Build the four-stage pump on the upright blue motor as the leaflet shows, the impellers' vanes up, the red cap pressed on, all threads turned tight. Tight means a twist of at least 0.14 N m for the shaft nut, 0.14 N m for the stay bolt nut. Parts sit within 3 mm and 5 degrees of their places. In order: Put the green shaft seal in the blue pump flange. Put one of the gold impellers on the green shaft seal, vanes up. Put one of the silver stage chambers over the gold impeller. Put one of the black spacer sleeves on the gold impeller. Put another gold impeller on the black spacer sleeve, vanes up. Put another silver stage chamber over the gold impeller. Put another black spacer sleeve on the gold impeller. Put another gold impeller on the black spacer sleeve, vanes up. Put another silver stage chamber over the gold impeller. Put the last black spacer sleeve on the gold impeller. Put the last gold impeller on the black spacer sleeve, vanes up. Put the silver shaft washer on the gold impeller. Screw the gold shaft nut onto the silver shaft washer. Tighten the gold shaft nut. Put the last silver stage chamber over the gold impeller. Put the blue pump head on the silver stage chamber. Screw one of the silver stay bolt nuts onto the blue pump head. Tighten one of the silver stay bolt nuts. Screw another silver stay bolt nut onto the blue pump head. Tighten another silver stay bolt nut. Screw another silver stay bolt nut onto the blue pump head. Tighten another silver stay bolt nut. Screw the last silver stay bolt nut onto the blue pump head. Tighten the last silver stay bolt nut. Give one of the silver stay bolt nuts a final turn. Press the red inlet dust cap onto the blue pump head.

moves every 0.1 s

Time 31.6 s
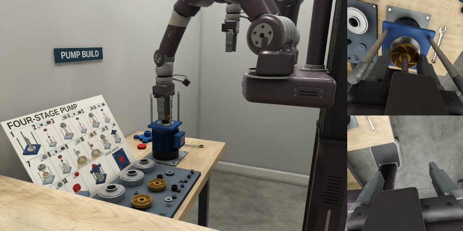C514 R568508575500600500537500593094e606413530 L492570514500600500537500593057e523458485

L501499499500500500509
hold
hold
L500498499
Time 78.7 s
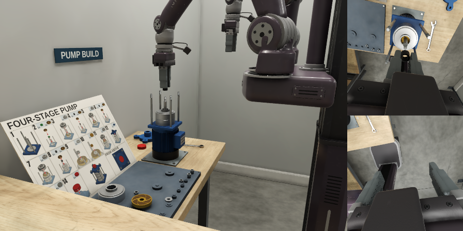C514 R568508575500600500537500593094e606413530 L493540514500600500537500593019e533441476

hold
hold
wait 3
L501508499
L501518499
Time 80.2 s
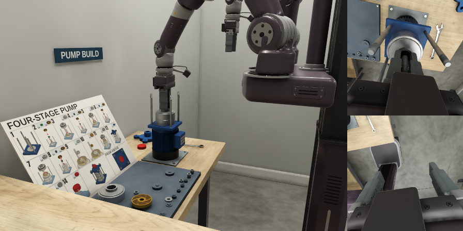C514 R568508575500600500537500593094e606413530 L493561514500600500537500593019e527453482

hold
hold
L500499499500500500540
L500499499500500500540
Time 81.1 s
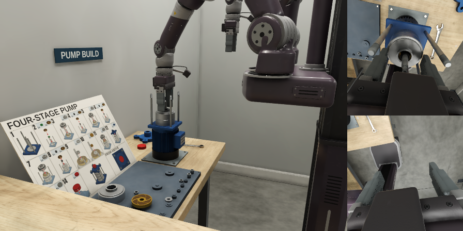C514 R568508575500600500537500593094e606413530 L493561514500600500537500593068e527454482

L501491499
L501481499
L501468499
L500458497
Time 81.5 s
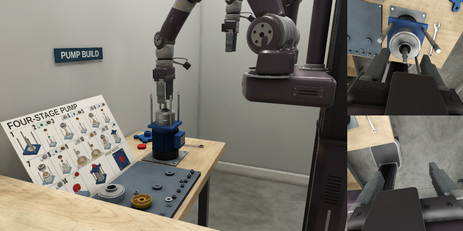C514 R568508575500600500537500593094e606413530 L493554514500600500537500593068e529449479

L498461484500499500500e510478480
L496472469500498500500e508481475
L494486456500497500500e505485474
L492496448500497500500e501489474
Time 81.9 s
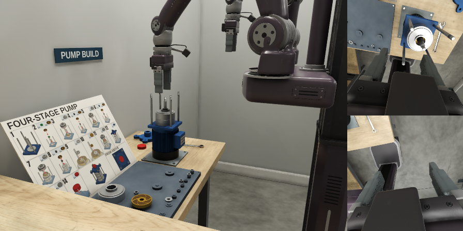C514 R568508575500600500537500593094e606413530 L491541500499600501534499594068e533440470

L492505444499496499500e497494474
L492510445499496500500e495499476
L492518448499496500500e492504479
Re501501499 L493525451499497500500e488510482
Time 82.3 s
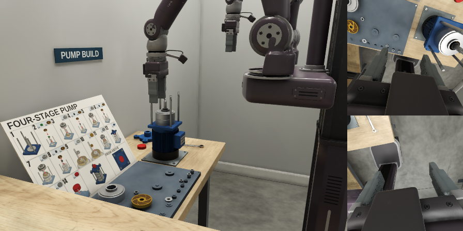C514 R568508575500600500537500593094e606413530 L487547478500600501529499596068e531439459

L494531453499497500500
L494533454499496500500
L494534455499496501500
L493534456499496501500
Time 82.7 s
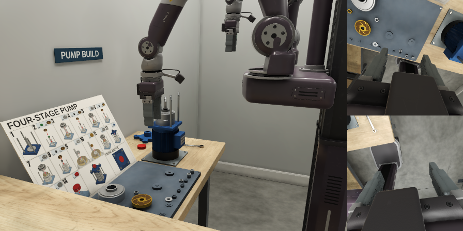C514 R568508575500600500537500593094e606413530 L485562459500600501524499597068e524446452

L494535456499496501500
L494535456499497501500
L494534455499497500500
L494534455499496500500
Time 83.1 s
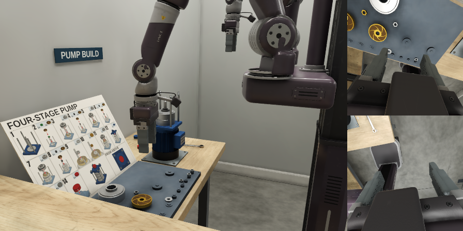C514 R568508575500600500537500593094e606413530 L482576440501600501519499598068e515456442

L494534456499496501500
L495534457499496501500
L496534463499497501500
L497532472499497501500
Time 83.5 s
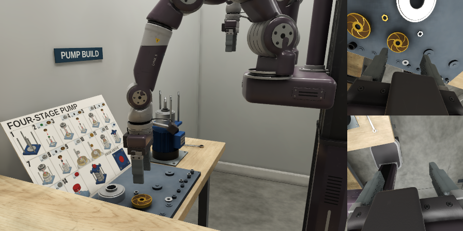C514 R568508575500600500537500593094e606413530 L479591424501600501514499599068e509469431

L499525483
L500517493
L501508498
hold
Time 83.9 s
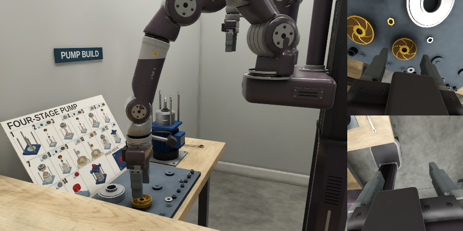C514 R568508575500600500537500593094e606413530 L479597420500600500513500599068e507477427

hold
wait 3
L500499501
hold
hold
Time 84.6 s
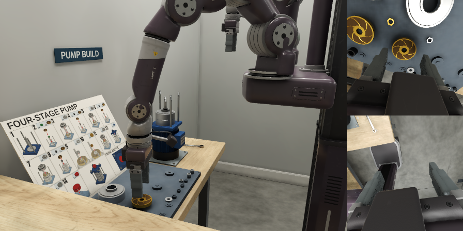C514 R568508575500600500537500593094e606413530 L479597421500600500513500599068e507477428

hold
L502505500
L502510499
L501516499
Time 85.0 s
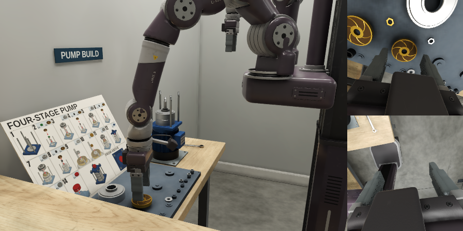C514 R568508575500600500537500593094e606413530 L479601420500600500513500599068e506479427

L501519499
L501516500
L501510500
L501504500
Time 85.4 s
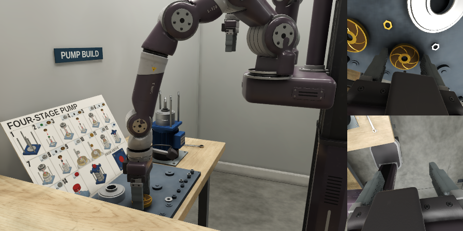C514 R568508575500600500537500593094e606413530 L479607420500600500513500599068e505485427

hold
L501499500
hold
L501499500500499500484
hold
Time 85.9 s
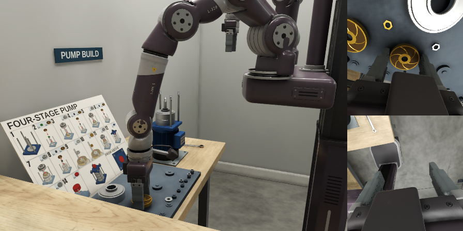C514 R568508575500600500537500593094e606413530 L479607420500600500512500599062e505485427

hold
hold
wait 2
L501491500
L501481502
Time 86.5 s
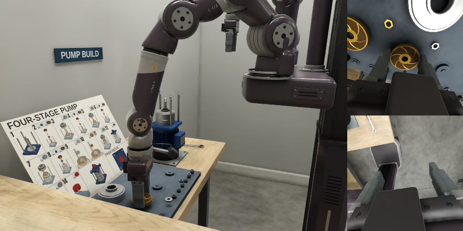C514 R567508575500600500537500593094e606413530 L479605420500600500512500599057e505484427

L502469512500501500500
L504461523500502500500
L506459532501503500500
L507461538501504499500
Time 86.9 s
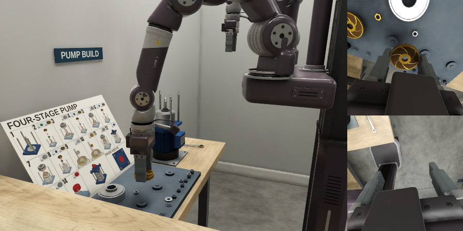C514 R568508575500600500537500593094e606413530 L481589431499600500515500599057e508470433

L508463541500504499500
L507463542500504499500
L507463542501504499500
L507463541501504500500
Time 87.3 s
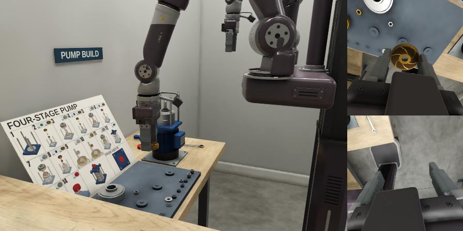C514 R568508575500600500537500593094e606413530 L483574449500600499521501598057e515457445

Re500499500 L507463541501504500500e523476521
L508463542501504499500
L507463542501504499500
L507463541501504499500
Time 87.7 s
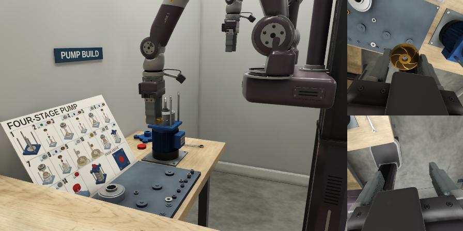C514 R568508575500600500537500593094e606413530 L485560464499600499526501597057e525446454

L507463541501504499500
L507465543501504500500
L507470546501504500500
L508476549500504499500
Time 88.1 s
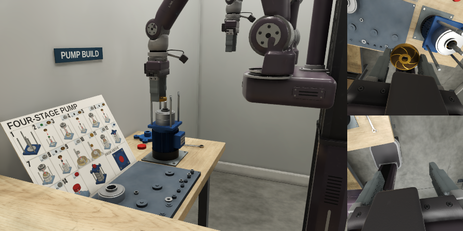C514 R568508575500600500537500593094e606413530 L488546483499600500531500595057e532439461

L509486552500504499500
L508494553501503500500
L508499550501503500500
L507500543
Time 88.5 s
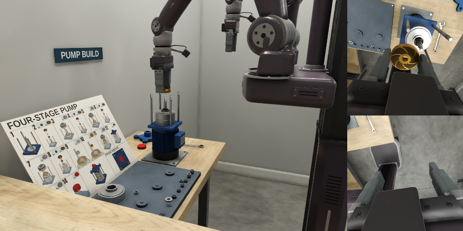C514 R568508575500600500537500593094e606413530 L492542507500600499536501593057e533441471

L506500531
L504499519501501500500
L502499509
hold
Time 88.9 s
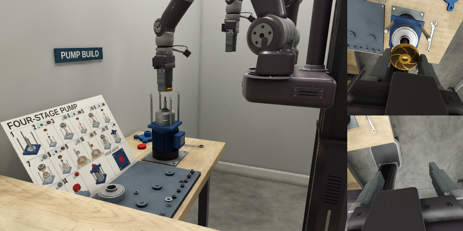C514 R568508575500600500537500593094e606413530 L493542514500600500537500593057e533443476

hold
hold
hold
hold
L500498498
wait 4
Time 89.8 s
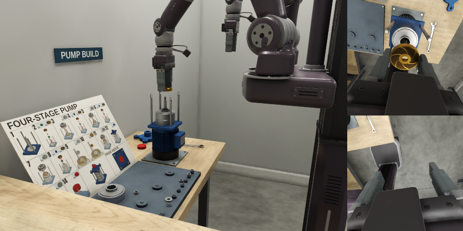C514 R568508575500600500537500593094e606413530 L492542514500600500537500593057e533443476

hold
hold
L501507499
L501516498
L501521499
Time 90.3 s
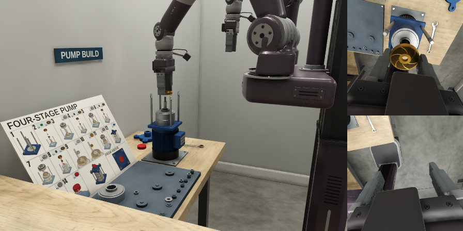C514 R568508575500600500537500593094e606413530 L493547514500600500537500593057e532445477

L501521499
L501516499
L501512498
L500514499
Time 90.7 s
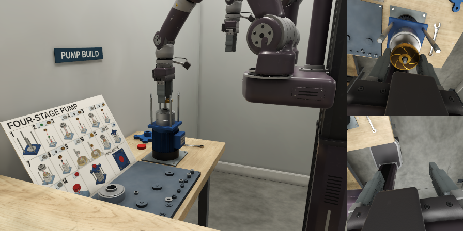C514 R568508575500600500537500593094e606413530 L493554514500600500537500593057e530449479

L500519499
L500518499
L501513499
L501506499
